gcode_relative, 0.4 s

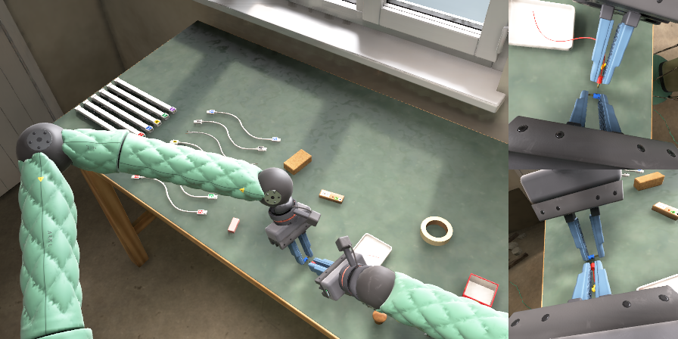R 626 9 32, 26 78 -57, 95 -32 0, 7. L 642 50 22, -14 -40 -91, -95 32 0, 19. Camera 87 -253 1071, 53 39 -75, 49 -86 -10

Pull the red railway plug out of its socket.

T1 G91 G1 X-1.2 Y-1.2 Z0.7 A0.0 B0.0 C0.0 S0.4
T2 G91 G1 X-0.2 Y-0.4 Z0.2 A0.0 B0.0 C0.0 S0.0
